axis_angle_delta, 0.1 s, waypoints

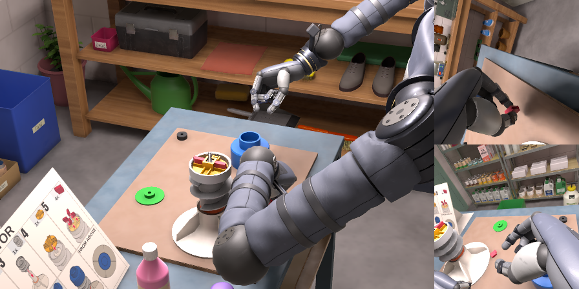R 451 -230 201, 1 82 -57, 100 -1 0, 7, tips 15 31 124, 15 63 125, 7 43 74, -10 40 66, -21 39 60. L 395 -94 48, 38 -20 -90, 46 89 0, 0, tips 15 -36 124, 16 -55 125, 7 -44 67, -10 -40 59, -21 -40 53. Base. Camera 17 1151 1040, 31 -78 -54, -94 -35 -4

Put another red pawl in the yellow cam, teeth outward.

right position: 0.0 0.0 0.0; gripper: 0.7; thumb: 0.0 0.0 0.0; index: 0.0 -0.1 0.0; middle: 0.0 0.0 -0.1; ring: 0.0 0.0 -0.1; little: 0.1 0.0 -0.1
left position: -0.4 0.9 3.0; rotation: -0.12 -0.24 -0.97 6.1; thumb: 0.2 -1.1 -0.3; index: 0.2 1.1 -0.4; middle: 0.0 0.0 -0.2; ring: 0.0 0.0 -0.1; little: 0.0 0.0 -0.1
base: 0.0 0.0 0.0
